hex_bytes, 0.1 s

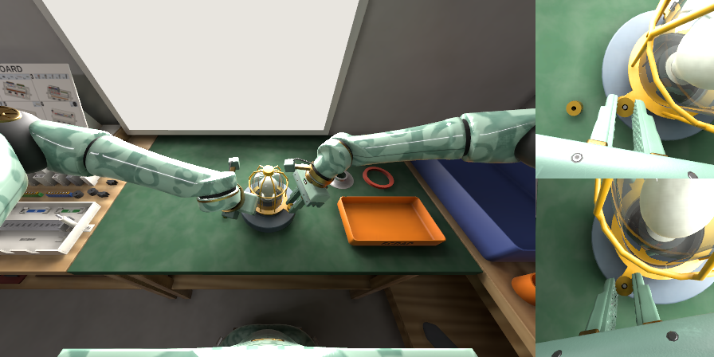R 72 456 291, -42 90 -9, -22 0 98, 19. L -69 455 292, 12 90 42, 95 1 -30, 19. Base. Head 0 49. Camera 525, 0 75 66, 100 0 0

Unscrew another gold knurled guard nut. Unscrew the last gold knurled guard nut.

7FD8027FE7987FF8DDFFF8037F680079D8018F6FFF800800800800800
